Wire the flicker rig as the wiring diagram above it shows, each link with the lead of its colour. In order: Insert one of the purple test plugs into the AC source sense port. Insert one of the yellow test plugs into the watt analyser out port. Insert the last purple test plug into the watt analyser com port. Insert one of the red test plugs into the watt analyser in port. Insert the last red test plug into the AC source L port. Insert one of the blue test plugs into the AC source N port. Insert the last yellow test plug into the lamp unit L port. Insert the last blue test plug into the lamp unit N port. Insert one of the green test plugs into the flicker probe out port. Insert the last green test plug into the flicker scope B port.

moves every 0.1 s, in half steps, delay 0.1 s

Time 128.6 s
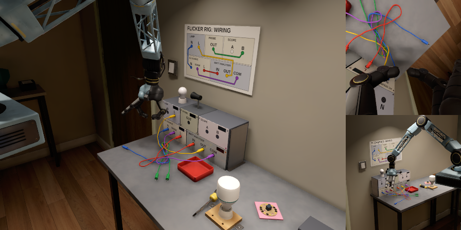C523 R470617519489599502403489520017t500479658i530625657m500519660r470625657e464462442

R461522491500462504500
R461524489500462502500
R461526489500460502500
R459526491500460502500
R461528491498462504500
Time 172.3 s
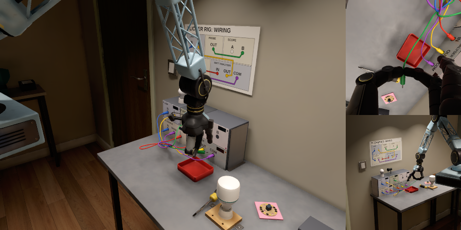C523 R521622449503599512538488592000t500489658i530595676m500509661r470595676e477453401

R517494515498460502500e520520473
R513496517498460500500e519520479
R513496517498460500500e517520485
R511498519498462500500
R510498523498462500500
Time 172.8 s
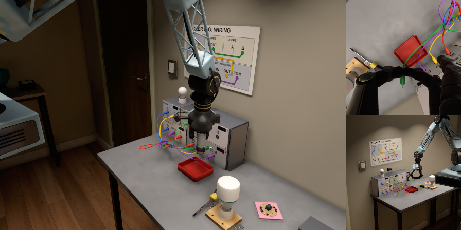C523 R525621452498599510504490599000t500489658i530595676m500509661r470595676e482458394

R508500524498462500500
R508500522498460500500
R510498521498460500500
R510498523498462500500
R508500524498462500500
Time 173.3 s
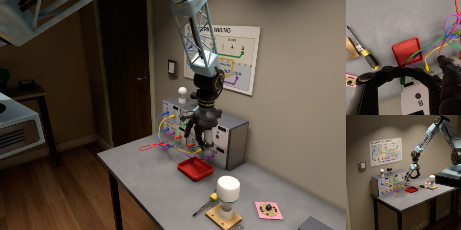C523 R527620457495600507470492595000t500489658i530595676m500509661r470595676e486463393

R508500522498462500500
R512500525498466500500
R520502527500476500500
R526504526500486500500
R523504520t500517488i500499500m500472479r500499500
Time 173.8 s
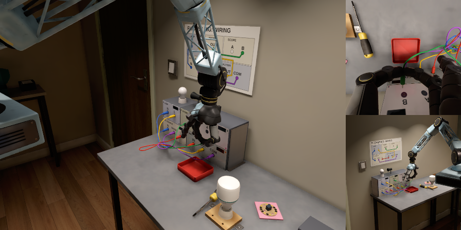C523 R530620463493600504444493582000t500489658i530595676m500509661r470595676e489469395

R515502511t500514491i500496501m500476484r500496501
R506500506500500498500t500511493i500494502m500481488r500494502
Rt500509494i500497501m500484490r500497501
Ri500501500r500501500
Ri500503499
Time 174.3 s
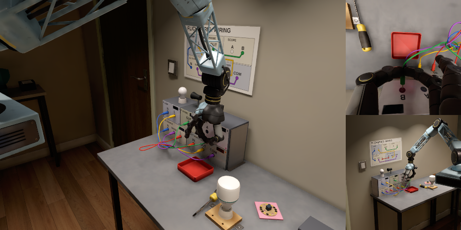C523 R534621466493600503442493581000t500488658i530590678m500509661r470590678e490472397

hold
R502500502i500502499r500502499
R504500504
R506500506
R506500506
R506504506
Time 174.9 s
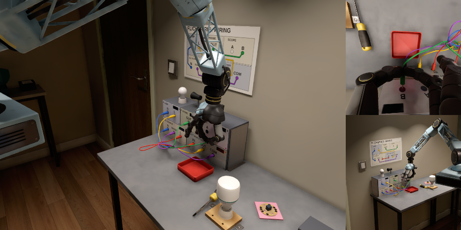C523 R534621466493600503442493581000t500488658i530594677m500509661r470594676e490472397

R506506506
R506508506
R506506506
R506504506
R506500504500498500500
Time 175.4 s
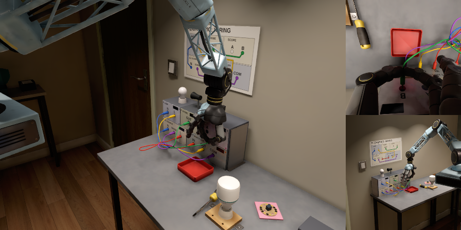C523 R536622468493600503442493581000t500488658i530594676m500509661r470594676e491475398

R504494504t500510493i500501500m500483489
R506490504502496500500t500512492m500480487r500501500
R506488504502496498500t500514491m500477485
R508488503502496498500t500516489m500475482
R509488507502496498500t500518487m500472479
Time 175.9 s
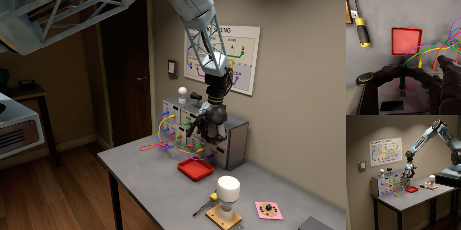C523 R537622468493600504440493580000t500488659i530595676m500509661r470595676e491475397

R511490507502494498500t500520486m500470476
R508492505502494496500
R511492507504494496500
R511492509504496496500
R515490511504496496500
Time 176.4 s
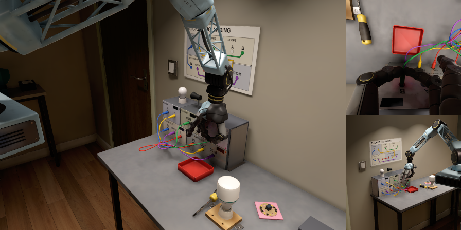C523 R537621469494600504437493577000t500489659i530595676m500509661r470595676e491474397

R517488513
R519486515
hold
hold
hold
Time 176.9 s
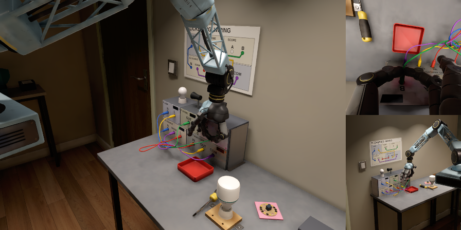C523 R539620469495600505435493576000t500489660i530595676m500509662r470595676e491475397

hold
R513494509
R513496509
hold
R513498509
R513502509
R511504509
R509502507
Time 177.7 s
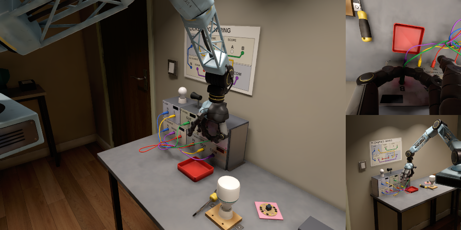C523 R539620469495600505435493576000t500489659i530595676m500509661r470595676e491475397

R504500504
R502500502
R500500500
hold
hold
Rm500469476
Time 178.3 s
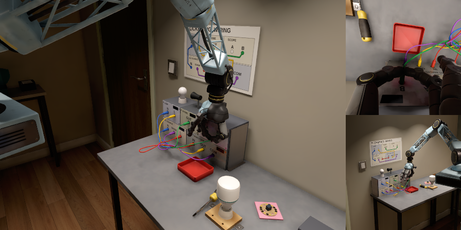C523 R539620469496600505435493576000t500489659i530595676m500509662r470595676e491474397

R502500502t500514489i500508496m500477483r500507496
Rt500502496i500517491m500494493r500517491
Rt500493499i500521487m500506498r500522486
R500494500t500491500i500518488m500509499r500520486
R498482498t500498500i500514489m500503501r500515489
R491470491t500498500i500510492m500502501
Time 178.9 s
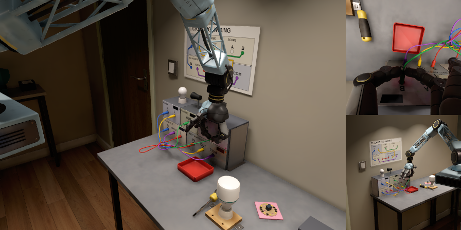C523 R539620469496600506435493576008t500483658i530617663m500515660r470618662e491474397

R483460483t500499499m500501500
R466456470t500495500m500505500r500501499
R449454459498500500500t500492500m500508500e470440468
R436456450496502498500t500489501m500511500e462432469
R432456447496504498500t500488500m500512500e454426473
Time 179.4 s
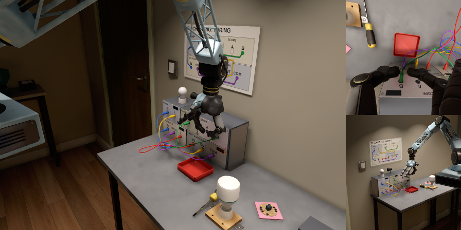C523 R531610463497600505435494576019t500478658i530625657m500520660r470624657e486463392

R428456447496506498500t500488500m500512500e448424480
R430456447496506498500t500489501m500510501
R432456449496504498500
R437460452496504500500m500503501
R445466462496504500500t500498501
